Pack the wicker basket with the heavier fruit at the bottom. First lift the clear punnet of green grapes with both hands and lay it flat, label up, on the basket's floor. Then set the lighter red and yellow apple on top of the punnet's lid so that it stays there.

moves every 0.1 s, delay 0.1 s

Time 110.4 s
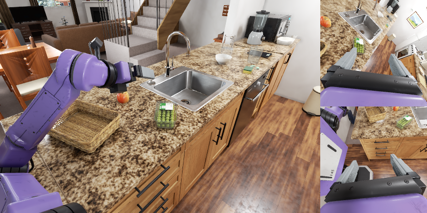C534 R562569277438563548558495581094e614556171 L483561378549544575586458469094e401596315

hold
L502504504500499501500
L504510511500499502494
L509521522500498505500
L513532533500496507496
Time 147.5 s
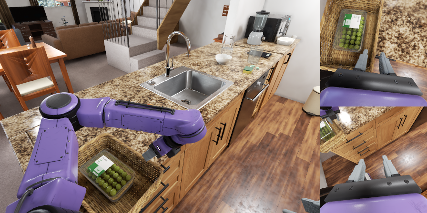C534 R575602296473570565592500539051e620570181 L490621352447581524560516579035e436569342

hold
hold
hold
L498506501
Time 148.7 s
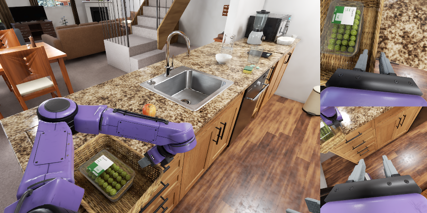C534 R576601296473571566592500538051e619570181 L485635354447581525560516578035e432573341

hold
hold
hold
L500500500500500500465
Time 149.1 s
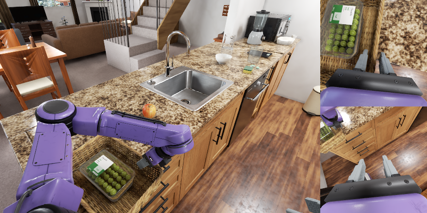C534 R576601296473571566592500538051e619570181 L484636354447581525561516578035e431573340

hold
hold
hold
hold
hold
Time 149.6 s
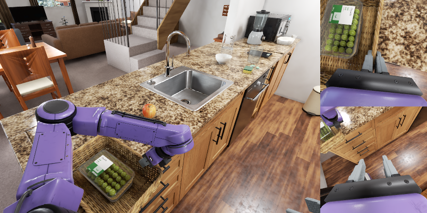C534 R576601296473571566592500538051e619570181 L484636354447581525561516578012e431573340

L496500506
L491500513501499499500
L483500526501498499500
L476500536501498499500
L469500546501498499500
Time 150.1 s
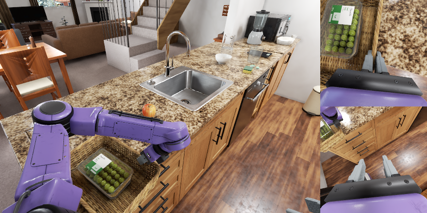C534 R576601296473571566592500538051e619570181 L480636360446581524559516579012e428574339

L465500551501497500500
L463500554501497500500
L462500555501496500500
L461500555501496499500
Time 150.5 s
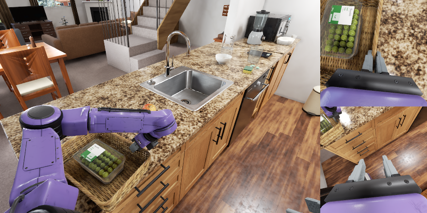C534 R576601296473571566592500538051e619570181 L469636376445581521556516581012e422576336

L461500555501496499500
L461500555501497499500
L461500556501497500500
L461500556501497500500
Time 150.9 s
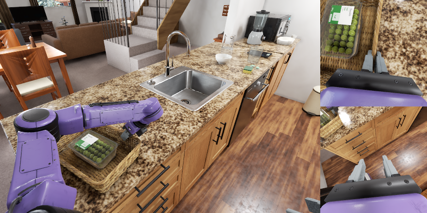C534 R576601296473571566592500538051e619570181 L458636393445581519552516584012e420577335

L461500556501497500500
L462500555501497500500
L462500555501497500500
L462500555501497500500
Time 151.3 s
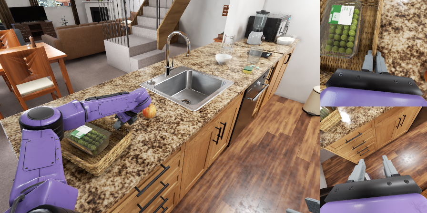C534 R576601296473570566592500538051e619570181 L446636410444581516549517586012e424576337

L462500555502497500500
L463500553502497500500
L466500550502497500500
L473500541
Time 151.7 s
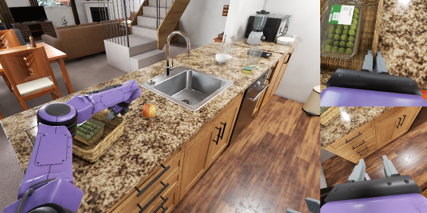C534 R576601296473571566592500538051e619570181 L434636425443581513544516588012e434576342

L480500532501500500500
L488500520501501500500
L494500511501501500522
hold
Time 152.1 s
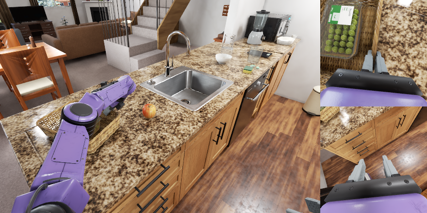C534 R576601296473571566592500538051e619570181 L429636433443581513544516589017e443579345

hold
hold
L501498500
L504491499
L508482498
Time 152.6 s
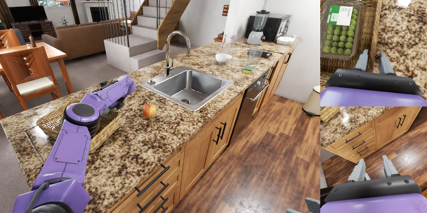C534 R576601296473571566592500538051e619570181 L429636434443581514544516588034e443579345

L513467496
L519457496501501500507
L526458497502507500500
L530466499505514501507
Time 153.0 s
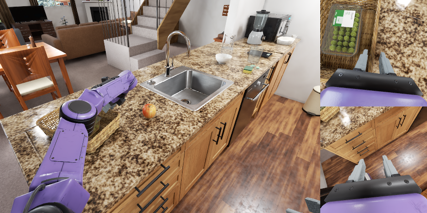C534 R576601296473571566592500538051e620570181 L433626433443581515545515588041e442573344

L532480502506520501500e472494491
L532490504507523501507
L531497505508525500500
L531499505508525500506
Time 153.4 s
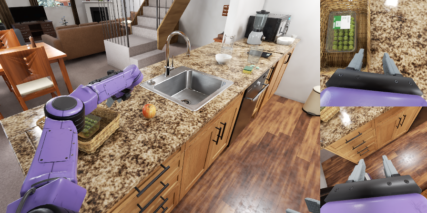C534 R576601296473571566592500538051e619570181 L443620434447579531561511578055e433572341

L532500505509525500500
L533501504508525500507
L533502504508525500500
L532504504508525500506
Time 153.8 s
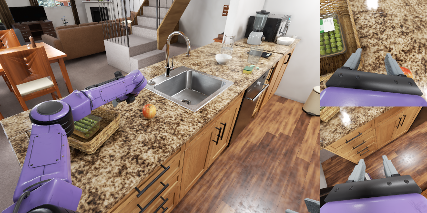C534 R576602296473571565592500538051e619570181 L452620435458575550580505560068e427574339

L533505504508525500500
L533506504508526500506
L533507503508526500500
L534508503508526500506
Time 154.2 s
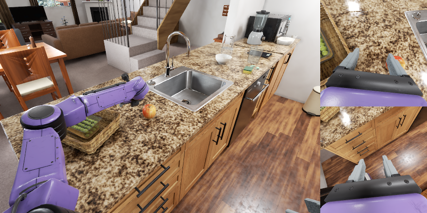C534 R576601296473571566592500538051e620570181 L462622436473570566593501537080e422576336

L533510502508525500500
L534511502509525500505
L533512502509525500500
L533512502508525500503
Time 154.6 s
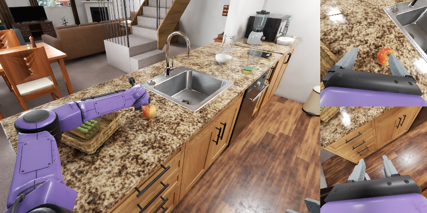C534 R576601296473571566592500538051e619570181 L472625437492564576599499511091e420578335

L529510501507522500500
L523508500505517500500
L514505500503511500500
L507502500502506500500
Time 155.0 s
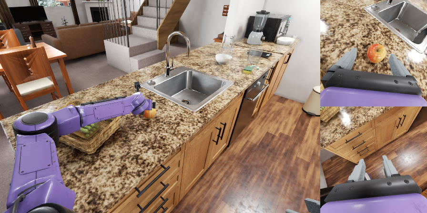C534 R576601296473571566592500538051e619570181 L481628438509558581599500489094e419579334

hold
hold
hold
L501506504
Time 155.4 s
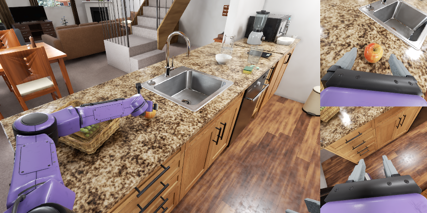C534 R576601296473571566592500538051e620570181 L482628438512557581599500486094e419579334

L502513508
L504523515
L505530521
L506532524
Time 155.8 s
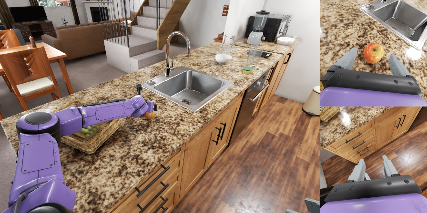C534 R576601296473571566592500538051e620570181 L483632440512557581599500486094e423579337

L505530525
L504525524
L503521522
L503516518
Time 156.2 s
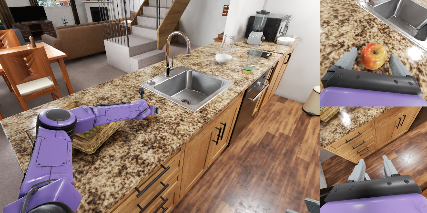C534 R576602296473571566592500538051e619570181 L484641448512558581599500486094e432581341

L502512514
L502507509
hold
hold
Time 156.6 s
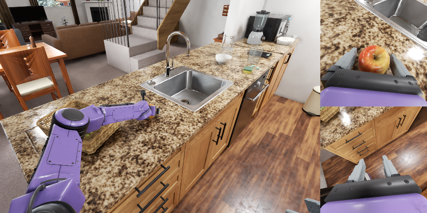C534 R576602296473571566592500538051e619570181 L485645452512557581599500486094e436582343

hold
hold
L500499500500500500491
hold
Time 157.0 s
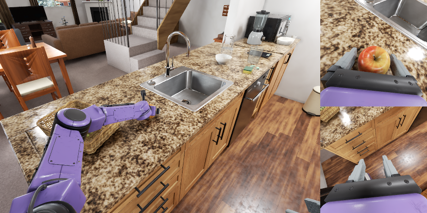C534 R576601296473571566592500538051e619570181 L485645453512557581599500486084e437582343

L500499500500500500491
hold
L500500500500500500491
hold
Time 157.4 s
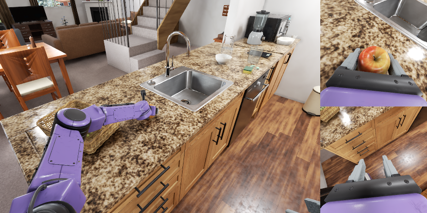C534 R576602296473571566592500538051e619570181 L485645453512557581599500486074e437582343

hold
hold
L500500500500500500491
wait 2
L500490500
L499479500
L500461500
L500450499
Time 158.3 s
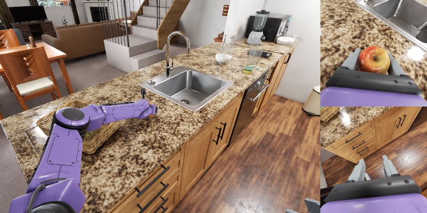C534 R576602296473571565592500538051e619570181 L485641453512557581599500486074e435580342

L500448498
L500456499
L500471499
L500485500
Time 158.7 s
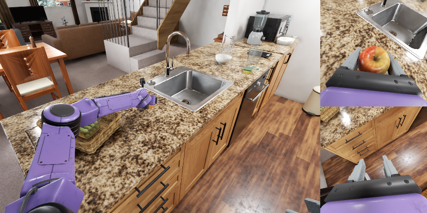C534 R576601296473571566592500538051e619570181 L485627453512557581599500486074e432576341

hold
hold
hold
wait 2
L491497496500499500500
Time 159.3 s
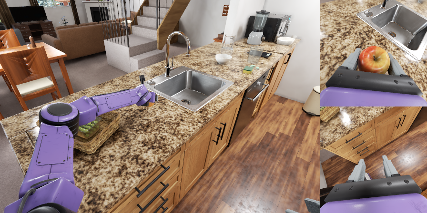C534 R576601296473571566592500538051e619570181 L485625453512557581599500486074e432576341

L480495492500498500500
L462492486500496500500
L448490480500495500500
L437489476500495500500
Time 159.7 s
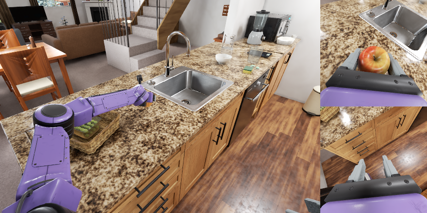C534 R576602296473571565592500538051e619570181 L478624450510557581599500488074e424577337

L433489475500494500500
L432489474500494500500
L432489474500494500500
L431489474500494500500e461520460
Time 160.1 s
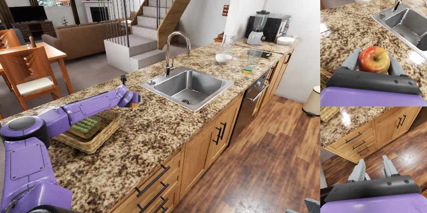C534 R576601296473571565592500538051e620570181 L459621443505557582600500494074e409583326

L430490474500493500500
L429492473500493500500
L429493473500493500500
L429496473500493500500
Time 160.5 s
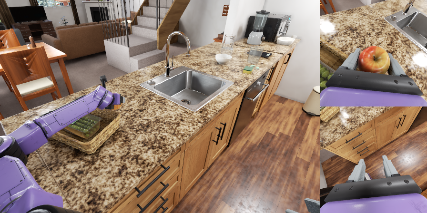C534 R576602296473571565592500538051e620570181 L438618435500557582600500501074e399588313

L429498474500493500500
L429501474500494500500
L431503474500494500500
L438509476500494500500
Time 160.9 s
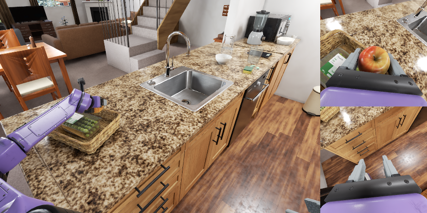C534 R576602296473571565592500538051e620570181 L416618427494557582600500507074e393593301

L449515480
L466518487
L482518493
L493513497500499500500
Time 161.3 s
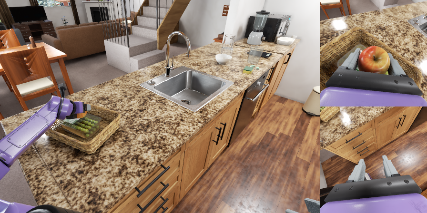C534 R576601296473571566592500538051e620570181 L401622421491557581599500512074e391596294

hold
hold
hold
hold
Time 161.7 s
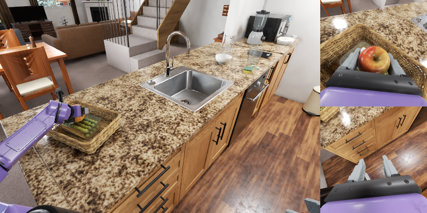C534 R576601296473571566592500538051e620570181 L400625421490557581599499512074e391597293

hold
L500501500
L500502500
L500505500
L500507499
L500507499
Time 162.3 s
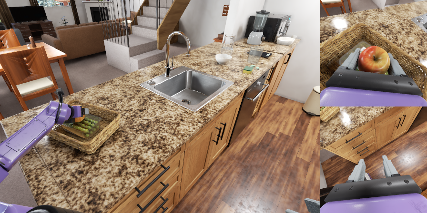C534 R576601296473571566592500538051e620570181 L400626421490557581599499513074e391597293

L500506499
hold
L501502500
hold
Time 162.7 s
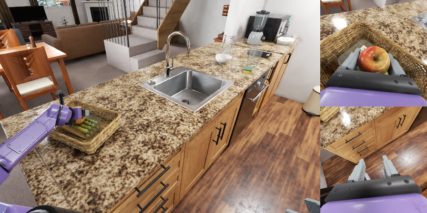C534 R576601296473571566592500538051e620570181 L400628421490557581599500512074e391597293

hold
hold
L500501500500500500520
hold
hold
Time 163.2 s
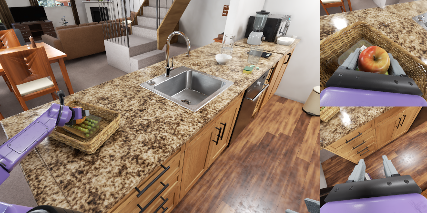C534 R576602296473571566592500538051e620570181 L400628421490557581599500512091e391597294

hold
L500497498
L501494494
L502488489
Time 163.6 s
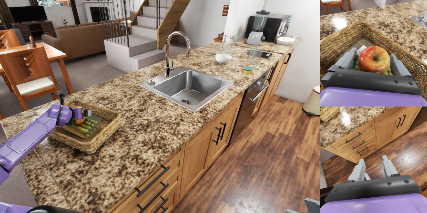C534 R576602296473571566592500538051e620570181 L400628420490557581599500512094e391597293

L502481484e495494486
L503474478
L503468474
L504463468
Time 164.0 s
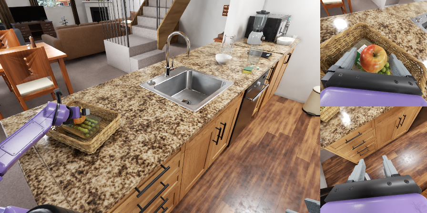C534 R576602296473571565592500538051e620570181 L401621415490557581599500512094e389596288

L505457464
L505452460
L506450458
L505454461
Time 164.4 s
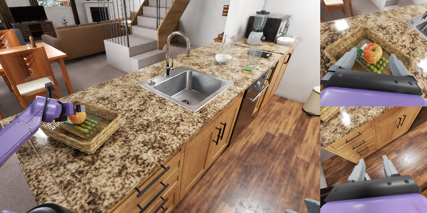C534 R576602296473571565592500538051e620570181 L402608403490557581599500513094e387594279

L505462467
L503473477
hold
hold
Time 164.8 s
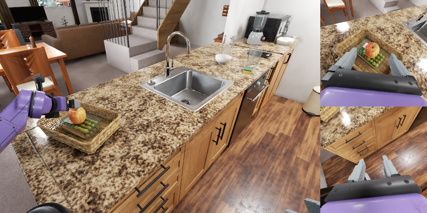C534 R576602296473571566592500538051e619570181 L403598395490557581599500513094e387592273

hold
hold
hold
hold
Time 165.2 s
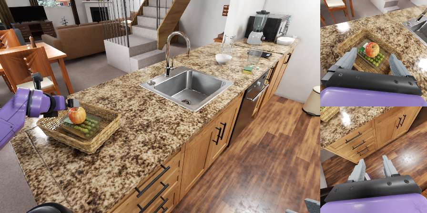C534 R576602296473571566592500538051e620570181 L403597394490557581599500512094e387592273

hold
hold
hold
hold
